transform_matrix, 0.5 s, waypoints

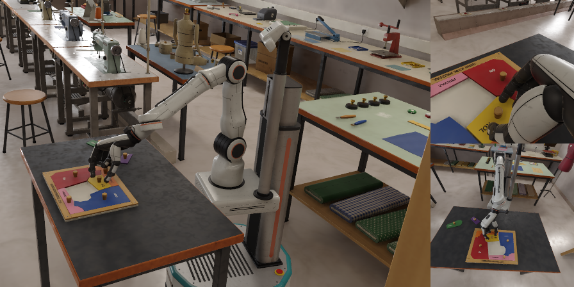R 640 121 841, 33 32 -89, 71 -71 1, 26, tips 21 33 176, 22 100 178, 9 62 105, -14 57 93, -31 55 84. Base. Camera 754 1751 1711, -31 -86 -40, -95 30 8
matrix: 0.621 0.708 0.335 0.640 0.633 -0.706 0.318 0.121 0.462 0.014 -0.887 0.841; gripper: 0.026; thumb: 0.021 0.033 0.176; index: 0.022 0.100 0.178; middle: 0.009 0.062 0.105; ring: -0.014 0.057 0.093; little: -0.031 0.055 0.084
base: 0.000 0.000 0.000

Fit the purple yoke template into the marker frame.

matrix: 0.611 0.720 0.329 0.639 0.644 -0.694 0.322 0.119 0.460 0.015 -0.888 0.867; gripper: 0.025; index: 0.021 0.099 0.178; middle: 0.008 0.062 0.106; ring: -0.015 0.056 0.093; little: -0.030 0.055 0.084
